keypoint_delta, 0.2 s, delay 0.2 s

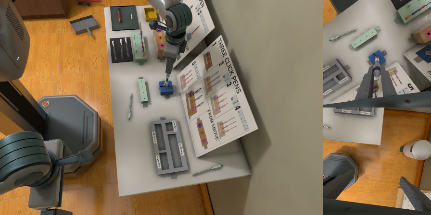R -194 635 101, 0 100 0, 11 0 -99, 128. L 91 754 594, 0 100 0, 26 0 97, 17. Camera 922, 7 88 47, 100 -8 0

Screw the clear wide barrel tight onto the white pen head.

R500500500500500500500500500 L499543500500501495502500504
